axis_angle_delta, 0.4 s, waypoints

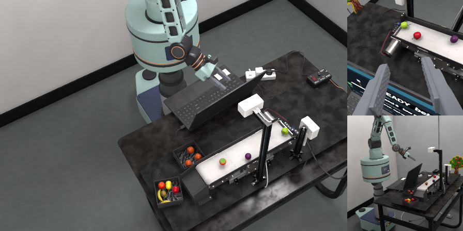R 567 -10 280, 66 46 -60, 60 -79 6, 40. Camera 1394 -576 1460, -55 22 -80, 49 87 -10

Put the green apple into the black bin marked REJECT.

position: 8.4 7.3 -2.8; rotation: 0.09 0.43 -0.90 7.1
